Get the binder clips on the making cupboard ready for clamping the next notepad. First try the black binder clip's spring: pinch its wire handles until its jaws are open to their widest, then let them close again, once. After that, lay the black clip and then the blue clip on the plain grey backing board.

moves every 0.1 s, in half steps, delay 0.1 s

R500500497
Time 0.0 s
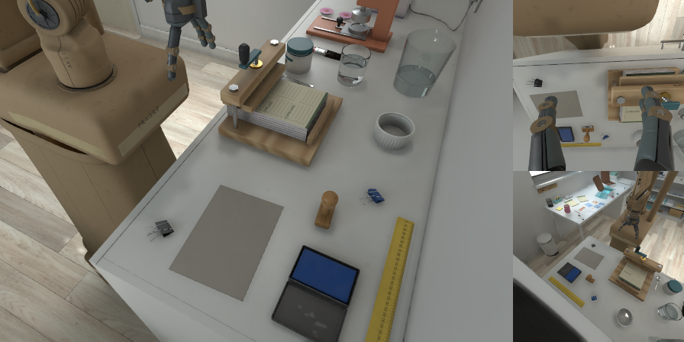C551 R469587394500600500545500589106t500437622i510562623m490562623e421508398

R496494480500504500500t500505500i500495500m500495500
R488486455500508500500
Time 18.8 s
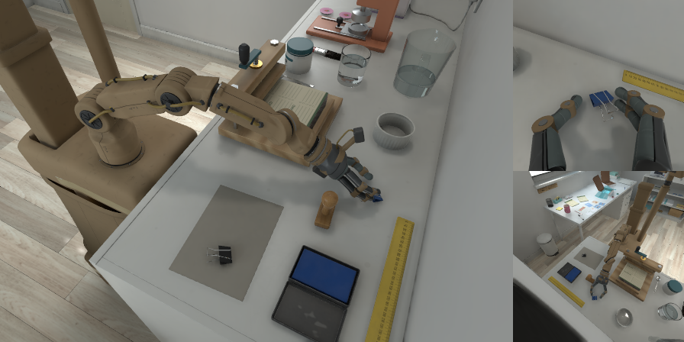C551 R560637356584550477486478403043t500471622i510528623m490528623e462599384

R492498512500494500500
R492498509500494500500
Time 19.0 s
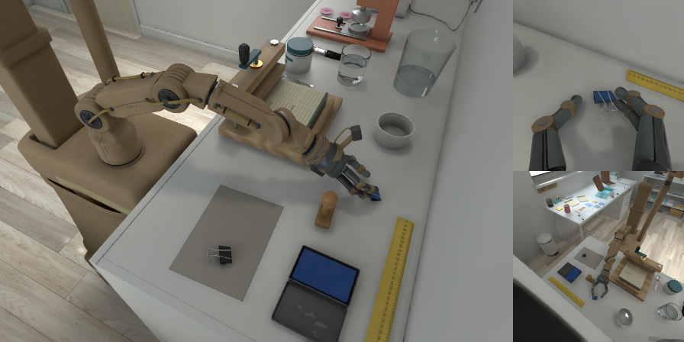C551 R559637358584550480489478403043t500471622i510528623m490528623e462598384

R497488497500498500500
R500480484500504500500
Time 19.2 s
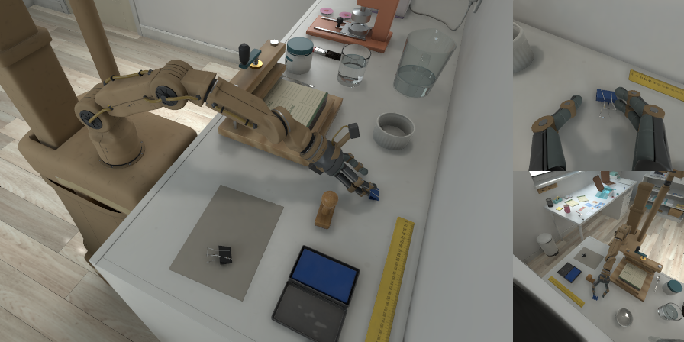C551 R559637359585550481491478403043t500471622i510528623m490528623e461596384

R501480480502506499500
R501482483502506499500
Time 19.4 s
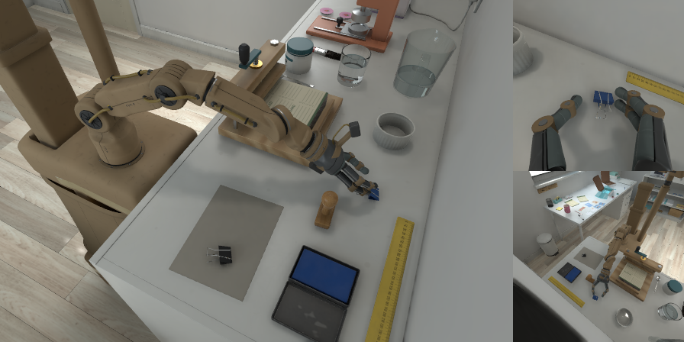C551 R559635358584550480490478403043t500471622i510528623m490528623e461596384

R501488489
R501492492
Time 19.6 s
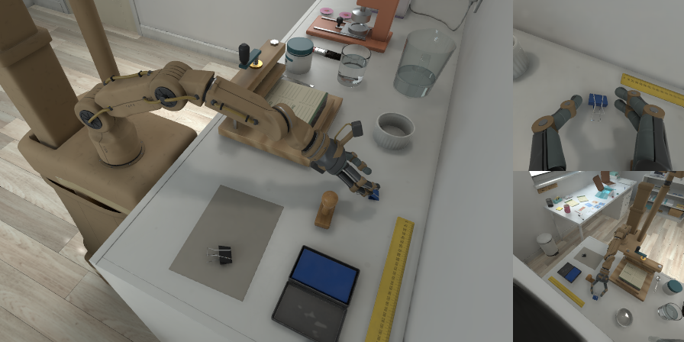C551 R559633356584550479488479403043t500471622i510528623m490528623e461597384

hold
hold
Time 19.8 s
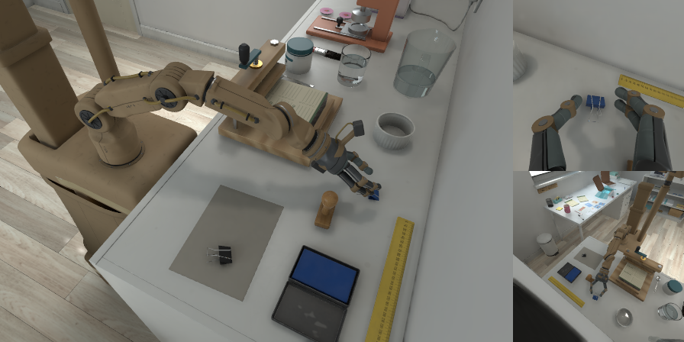C551 R559632355584550478488479403043t500471622i510528623m490528623e461597383

hold
R505516496
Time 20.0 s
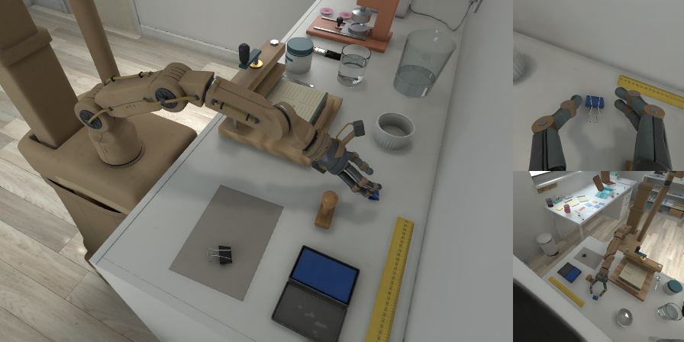C551 R559632355584549478488479403043t500471622i510528623m490528623e461597383

R508532493500498500500
R509534492
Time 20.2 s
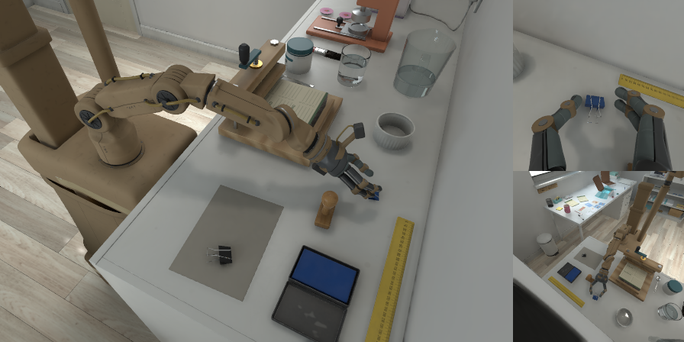C551 R560634355584550479488479403043t500471622i510528623m490528623e462598383

R509528495t500503500i500497500m500497500
R506518498t500505500i500495500m500495500
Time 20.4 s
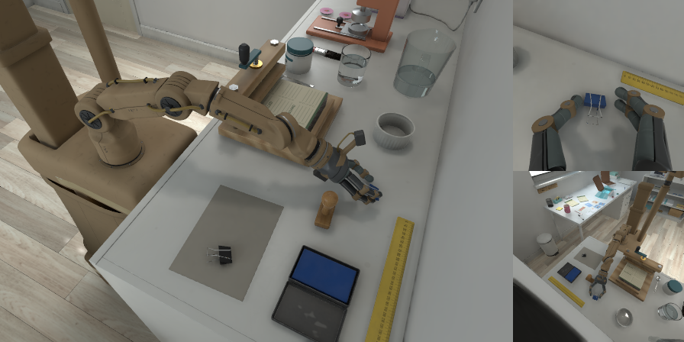C551 R561638354584550479488479403043t500471622i510528623m490528623e463601382

R503508497t500505500i500495500m500495500
Rt500505500i500495500m500494500
